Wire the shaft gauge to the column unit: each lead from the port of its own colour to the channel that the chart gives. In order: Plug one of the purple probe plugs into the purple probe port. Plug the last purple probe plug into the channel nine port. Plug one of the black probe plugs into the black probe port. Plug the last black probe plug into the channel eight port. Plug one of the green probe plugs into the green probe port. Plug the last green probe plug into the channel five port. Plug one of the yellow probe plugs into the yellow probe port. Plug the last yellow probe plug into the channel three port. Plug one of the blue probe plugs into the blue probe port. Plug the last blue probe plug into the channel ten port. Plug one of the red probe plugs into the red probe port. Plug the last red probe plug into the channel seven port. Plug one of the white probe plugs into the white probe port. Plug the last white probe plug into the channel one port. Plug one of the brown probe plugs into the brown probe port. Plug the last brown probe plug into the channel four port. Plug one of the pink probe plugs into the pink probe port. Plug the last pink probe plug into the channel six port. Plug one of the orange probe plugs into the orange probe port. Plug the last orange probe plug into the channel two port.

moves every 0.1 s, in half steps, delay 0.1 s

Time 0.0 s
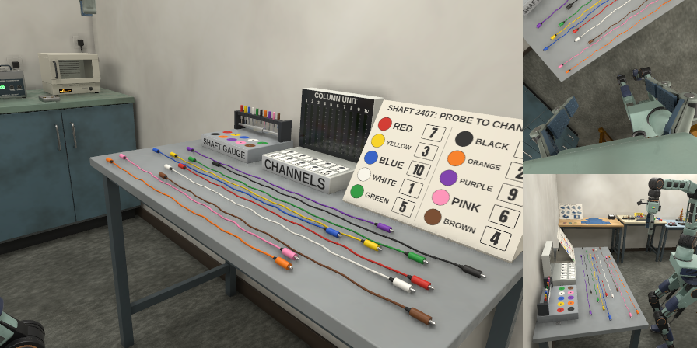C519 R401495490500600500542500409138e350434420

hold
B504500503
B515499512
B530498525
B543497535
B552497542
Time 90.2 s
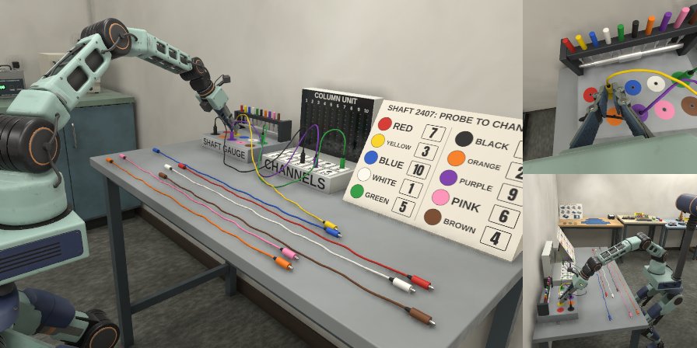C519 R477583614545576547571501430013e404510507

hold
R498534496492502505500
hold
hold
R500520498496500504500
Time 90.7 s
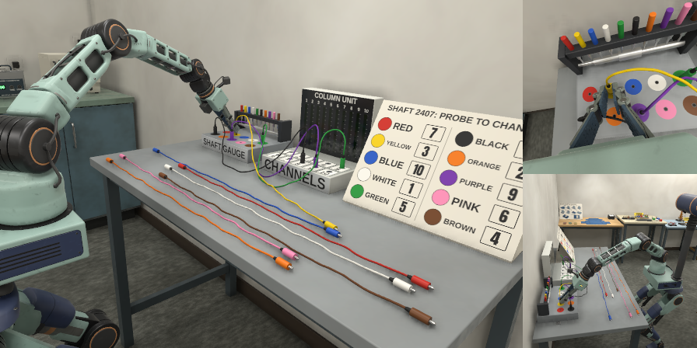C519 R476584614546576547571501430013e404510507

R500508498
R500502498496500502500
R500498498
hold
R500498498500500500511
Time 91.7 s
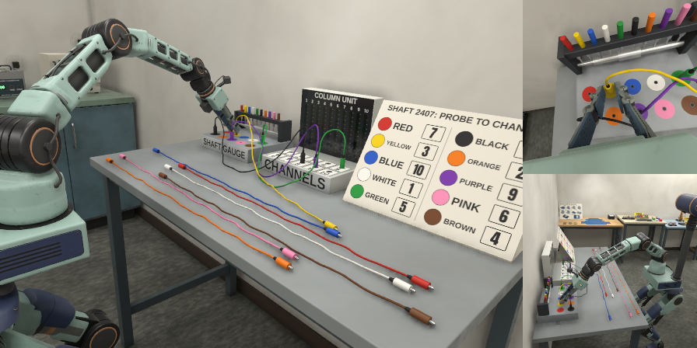C519 R476584614545577546571500430024e404509507

R485460481
R477434456498500500500
R475418432496498502500
R487424407488494503500
R501442390480490504500e496430427
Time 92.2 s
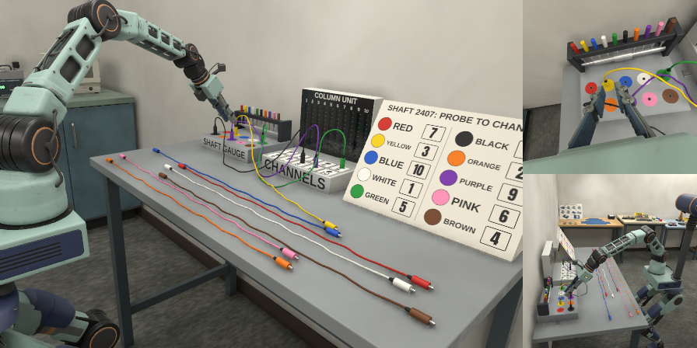C519 R472571605545577545572500430024e400496498

R514458379469482506500
R522470373459476507500
R530480374453474506500
R532488378451472506500
R538492379451472508500
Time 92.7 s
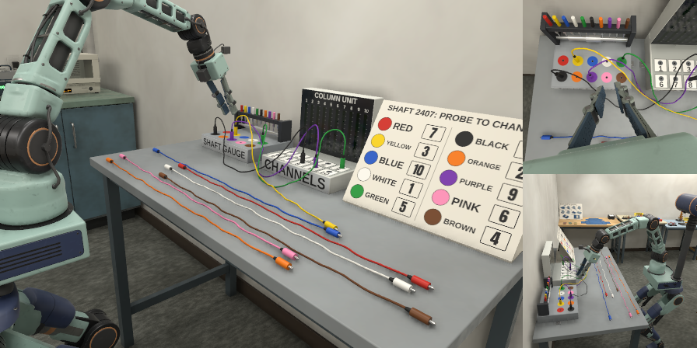C519 R476560573535589528583484447024e404483481

R544498379449472508500
R549502384451472508500
R553508384451472508500
R559512386451472506500
R561514390451470506500
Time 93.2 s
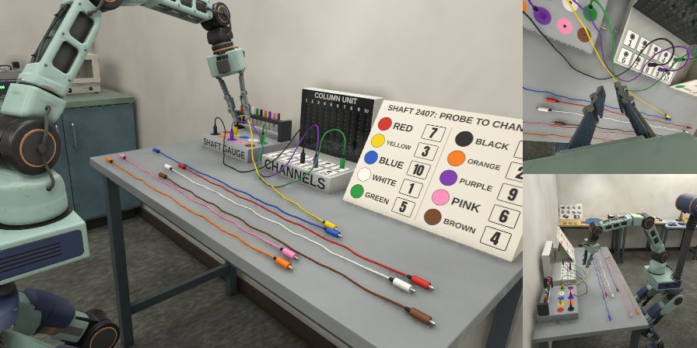C519 R488559540526596494595473482024e413483478

R563518389451470506500
R563518391451472506500
R561518392451472506500
R561518392452472504500
R561518388452472504500
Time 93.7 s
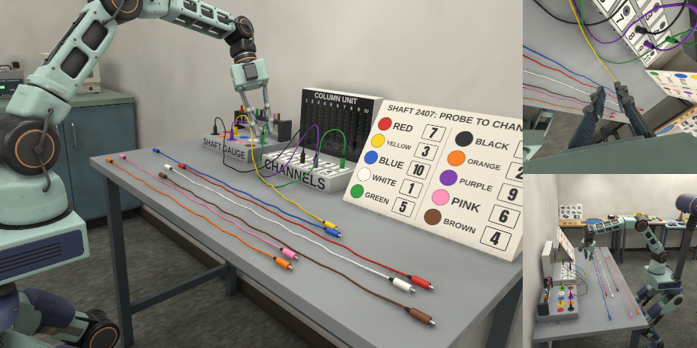C519 R505563510528587460596479521024e421489481

R561520392456474504500e513514509
R561530392461476505500
R561542392468480503500
R556558400478486500500
R551572408486492501500
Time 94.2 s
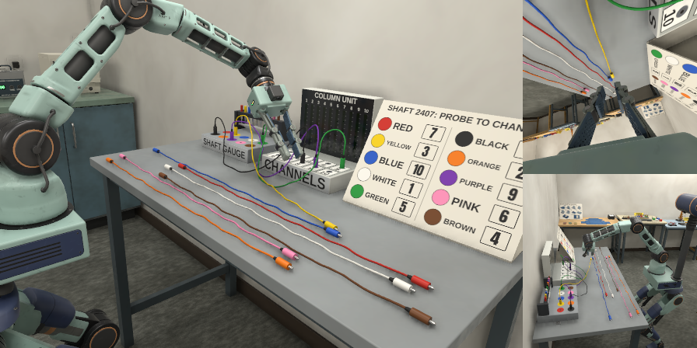C519 R522571481537568437588497547024e427493482

R540580429494496500500
R528574454
R514554475
R509532487
R502512496
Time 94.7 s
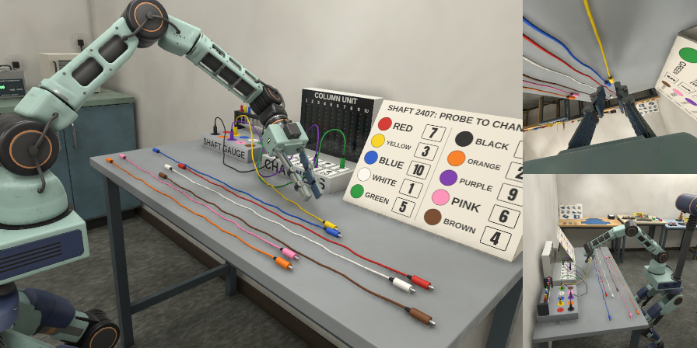C519 R532591463539564434586500551024e435500483

R500504500
hold
hold
hold
R507502493
R513506483
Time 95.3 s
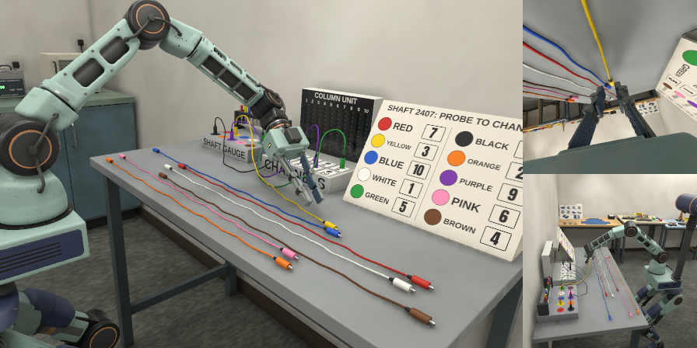C519 R532592463539564434586500551024e435500483

R522512470500498500500
R529516460500496500500
R529524460
R522528470
R513524483
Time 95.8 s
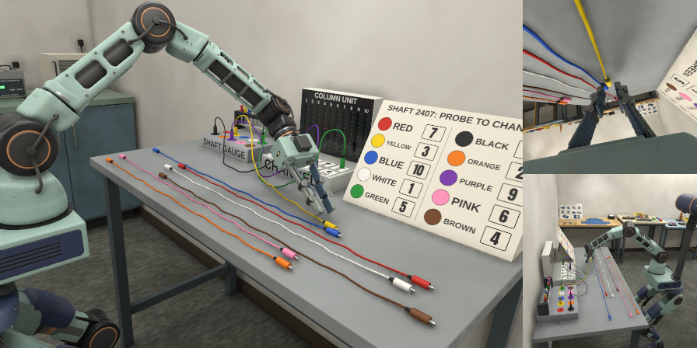C519 R538595455540564435585500552024e440502480

R507514491
R504508496
R504504500
R502504502
R500506502
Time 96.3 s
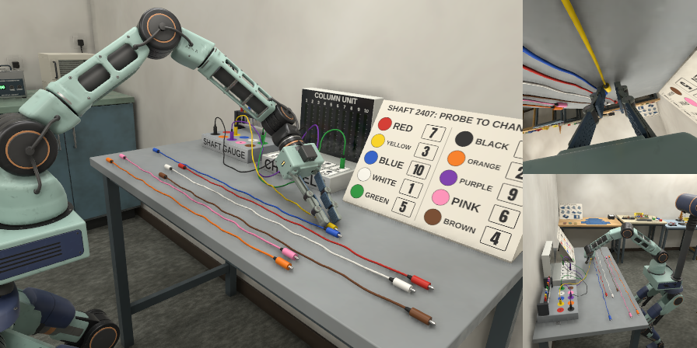C519 R540599452540564435585500552024e442505480

R500506502
R500506500
hold
hold
R500506500500500502490
R500506500500500502490
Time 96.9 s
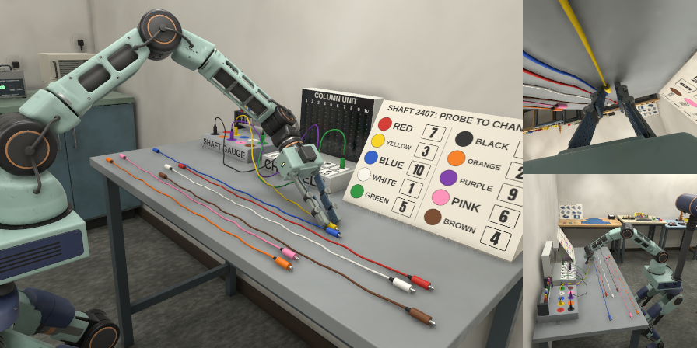C519 R540600453540564435585500552024e443505481

R500506500500500500490
R498506500500500500485
hold
hold
R498504500
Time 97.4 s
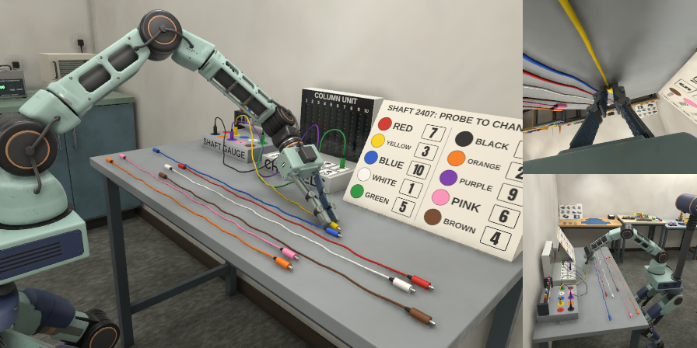C519 R541600453541564435585500552013e443506481

hold
hold
R496484504
R493458509502500502500
R493420517504502500500
R490396525508506499500
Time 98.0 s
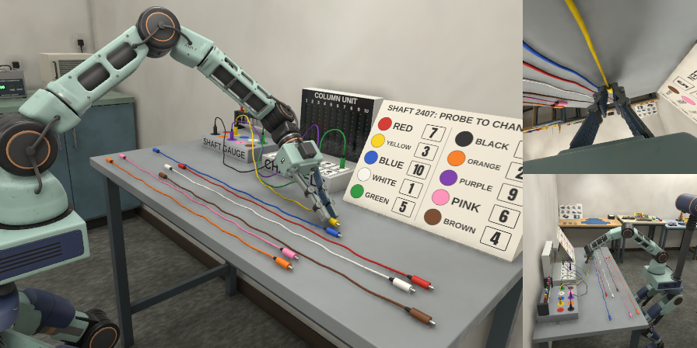C519 R540596454540564435585500553012e441503480

R485390537520514498500
R481398543532524497500
R480414547541528495500
R478432552545530494500
R475450558547530494500
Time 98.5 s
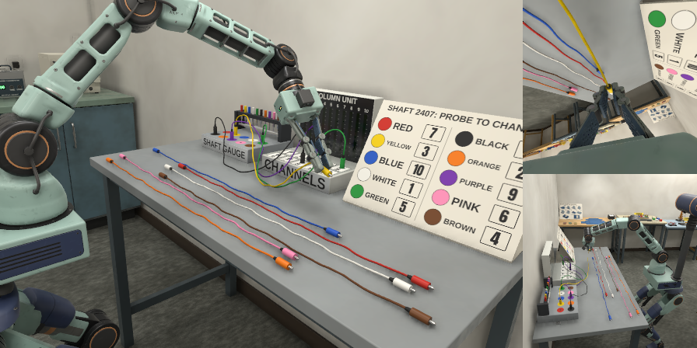C519 R536569464533577446592487538012e434490471

R473464566547530494500
R472480570545530494500
R472490574545530494500
R474496574545530494500
R480498577545530494500
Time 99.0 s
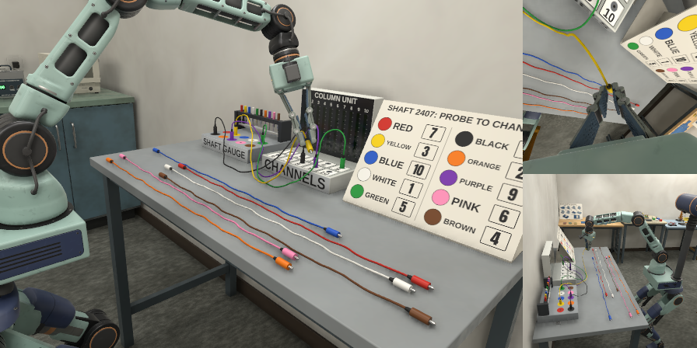C519 R528560482527593474596472501012e430484464

R490502577545528492500
R498502580547528492500
R506502579547528494500
R516500578545530494500
R524502574545530492500
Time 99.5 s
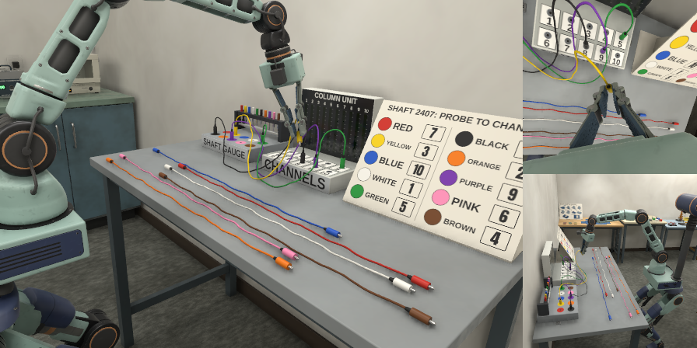C519 R525559504531595507589474462012e426481461

R530504575545528492500
R536506573545528492500
R542512578545528492500
R547530584539524493500
R549552586529518494500e539544541
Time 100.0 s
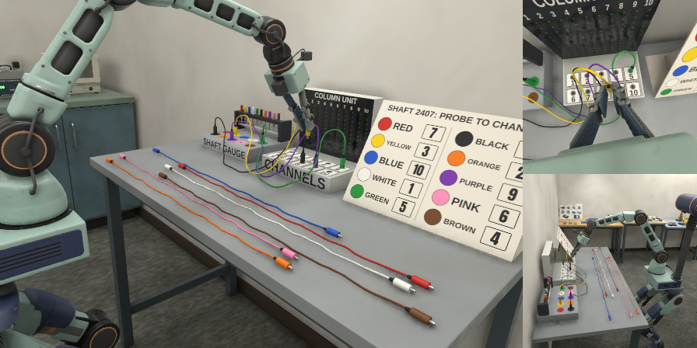C519 R534561525543583535572492431012e428482462

R535574563516510495500
R518578531
R505558508
R500536502
R500516500
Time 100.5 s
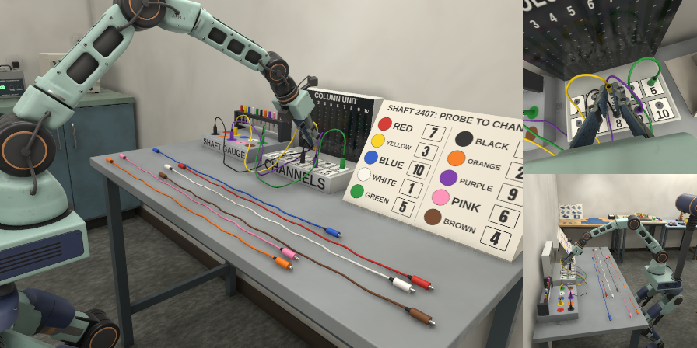C519 R542577538548577542566501424013e437492469

hold
hold
hold
hold
R500504502
R500508502
